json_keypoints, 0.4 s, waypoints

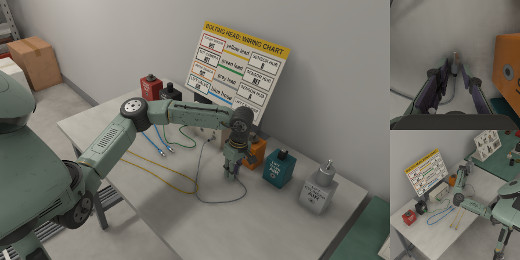R 739 -210 19, 1 4 -100, 98 -19 0, 26. Base. Camera 92 -593 801, 59 52 -62, 67 -74 1
{"arm": {"points": [738.9, -214.2, 139.1, 716.8, -205.2, 19.2, 762.2, -214.0, 19.1]}, "base": [0.0, 0.0, 0.000]}

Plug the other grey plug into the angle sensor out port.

{"arm": {"points": [737.1, -214.8, 139.9, 729.7, -208.3, 19.9, 749.5, -212.3, 20.1]}, "base": [-0.1, 0.0, 0.000]}
